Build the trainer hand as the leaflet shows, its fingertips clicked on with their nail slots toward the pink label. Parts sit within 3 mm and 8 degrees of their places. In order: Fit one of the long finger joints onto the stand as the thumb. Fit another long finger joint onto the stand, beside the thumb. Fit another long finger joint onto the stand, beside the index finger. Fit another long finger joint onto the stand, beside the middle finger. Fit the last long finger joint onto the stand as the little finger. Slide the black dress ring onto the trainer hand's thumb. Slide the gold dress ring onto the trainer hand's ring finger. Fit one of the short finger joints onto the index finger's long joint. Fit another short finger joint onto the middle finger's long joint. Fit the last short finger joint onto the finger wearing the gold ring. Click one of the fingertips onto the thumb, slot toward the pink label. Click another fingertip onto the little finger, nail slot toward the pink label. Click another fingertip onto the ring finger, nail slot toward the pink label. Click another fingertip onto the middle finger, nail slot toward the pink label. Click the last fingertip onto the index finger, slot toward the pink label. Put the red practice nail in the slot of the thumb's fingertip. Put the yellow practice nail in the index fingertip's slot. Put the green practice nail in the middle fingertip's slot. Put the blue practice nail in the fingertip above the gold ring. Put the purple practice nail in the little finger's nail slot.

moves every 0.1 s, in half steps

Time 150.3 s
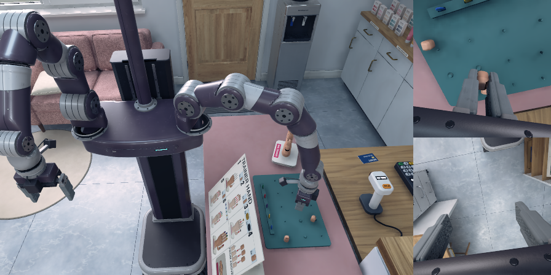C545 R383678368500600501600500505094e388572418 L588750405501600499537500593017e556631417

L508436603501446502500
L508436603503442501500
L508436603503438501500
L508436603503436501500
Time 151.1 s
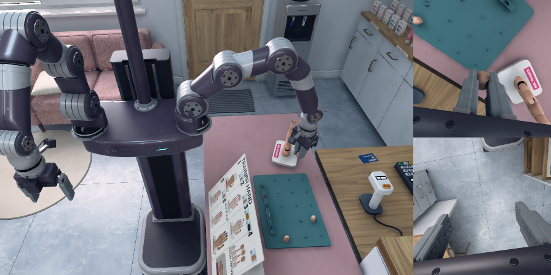C545 R383678368500600501600500505094e388572418 L592722450500600499447501585017e552608448

L510458613503440501500
L510468617501442502500
L509478620501446502500
L510488617503452501500
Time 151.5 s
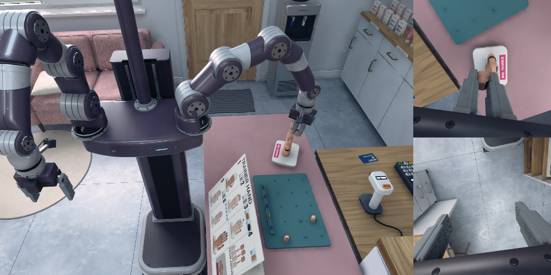C545 R383678368500600501600500505094e388572418 L594716472500600499419501559017e550607463

L509494605502462499500
L507498588502472499500
L505500564502482499500
L503498543502492499500
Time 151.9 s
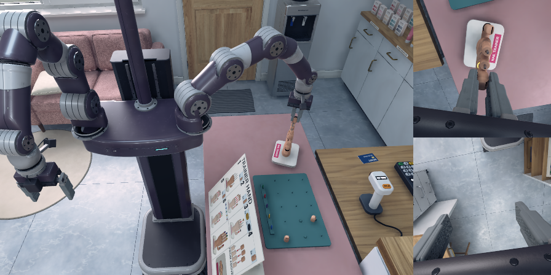C545 R383678369500600501600500505094e388572418 L597715495500600499406500535017e549612473

L502498521
L498498505502498499500
hold
hold
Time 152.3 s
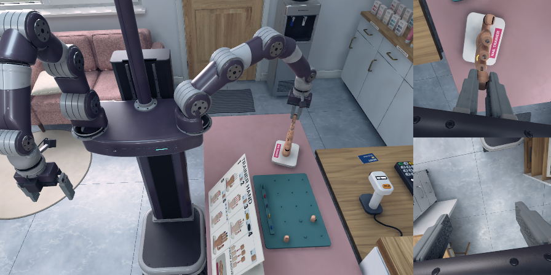C545 R383678368500600501600500505094e388572418 L597715497500600500406500534017e549612474

L499498498
hold
L499498498
L498498496
L498498496
